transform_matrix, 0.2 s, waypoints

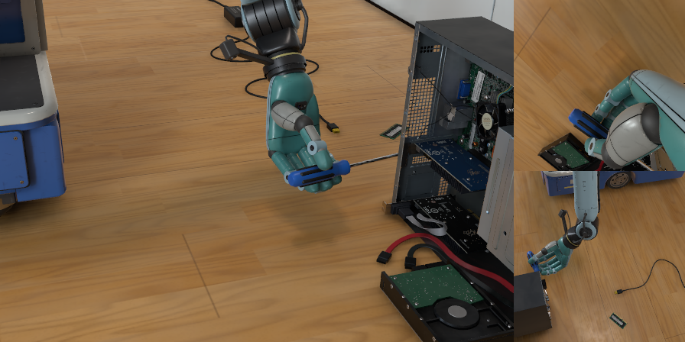R 465 616 94, 96 18 -23, -21 -12 -97, 18, tips 18 38 148, 25 75 149, 4 74 149, -14 72 145, -33 70 130. Camera 1283 236 573, -83 29 -47, 32 95 3
matrix: 0.199 -0.206 0.958 0.465 -0.977 -0.121 0.177 0.616 0.080 -0.971 -0.226 0.094; gripper: 0.018; thumb: 0.018 0.038 0.148; index: 0.025 0.075 0.149; middle: 0.004 0.074 0.149; ring: -0.014 0.072 0.145; little: -0.033 0.070 0.130

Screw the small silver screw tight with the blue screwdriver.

matrix: 0.199 -0.206 0.958 0.465 -0.977 -0.121 0.177 0.616 0.080 -0.971 -0.226 0.093; gripper: 0.004; thumb: 0.017 0.051 0.144; index: 0.024 0.066 0.146; middle: 0.005 0.068 0.147; ring: -0.015 0.070 0.144
